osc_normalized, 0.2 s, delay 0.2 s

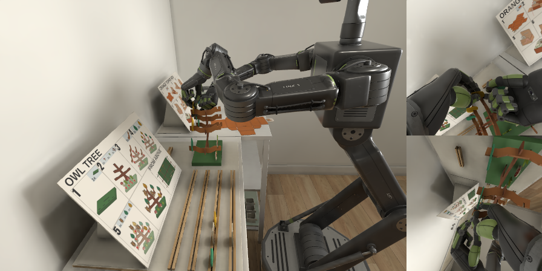R 563 -25 264, 40 82 41, -5 46 -88, 0, tips 33 78 95, 29 114 119, 5 40 64, -10 37 59, -22 37 55. L 567 -4 249, 2 -1 -100, -100 0 -2, 0, tips 15 -40 125, 23 -55 125, 7 -52 125, -10 -43 55, -22 -42 51. Base. Camera 320 880 554, 21 -87 -44, -98 -20 -7

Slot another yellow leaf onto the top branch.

[-0.003, -0.009, -0.027, 0.000, 0.000, 0.000, 1.00, 0.000, 0.000, 0.000, 0.000, -0.016, 0.003, 0.000, 0.000, 0.000, 0.000, 0.000, 0.000, 0.000, 0.000, 0.000, 0.002, -0.001, 0.015, 0.000, 0.000, 0.000, 0.99, 0.000, 0.000, 0.000, 0.000, 0.000, 0.000, 0.000, 0.000, 0.000, 0.000, 0.000, 0.000, 0.000, 0.000, 0.000, 0.000, 0.000, 0.000]
